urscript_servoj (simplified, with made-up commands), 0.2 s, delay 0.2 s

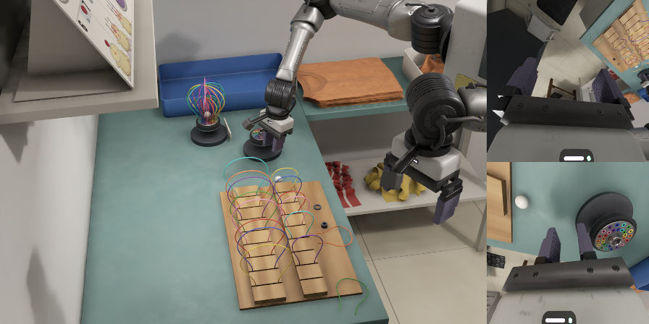R joints 76 89 -114 112 -114 53 -153, 335 -520 904, 10 -6 -99, 9 -99 7, 30. L joints 117 28 -103 67 112 -99 38, 620 212 1328, 0 0 -100, 0 -100 0, 94. Torso joints 428. Base. Camera 1278 666 1976, -46 -65 -60, -80 59 -3
right: servoj([1.3327, 1.5544, -1.9873, 1.9600, -1.9880, 0.9176, -2.6628])
right: rq_move(173)
left: servoj([2.0451, 0.4937, -1.8057, 1.1709, 1.9536, -1.7317, 0.6594])
left: rq_move(0)
set_torso([0.428])
set_base([0.000, 0.000, 0.0000])

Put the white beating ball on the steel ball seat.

right: servoj([1.4183, 1.4297, -2.1190, 1.9718, -2.0452, 0.9389, -2.7966])
